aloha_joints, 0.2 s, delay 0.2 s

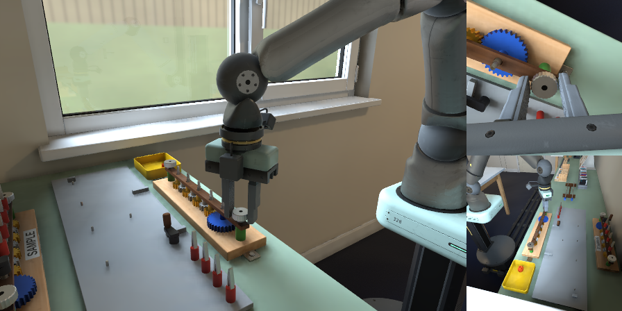R joints -17 34 -34 91 21 61 129, 585 -65 870, 0 0 -100, -48 88 0, 33. Torso joints 386. Camera 863 333 1143, -52 -79 -33, -84 55 0
[-0.295, 0.586, -0.589, 1.595, 0.359, 1.068, 2.246, 0.30, 0.386]

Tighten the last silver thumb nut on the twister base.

[-0.275, 0.582, -0.560, 1.597, 0.342, 1.060, 2.150, 0.39, 0.386]
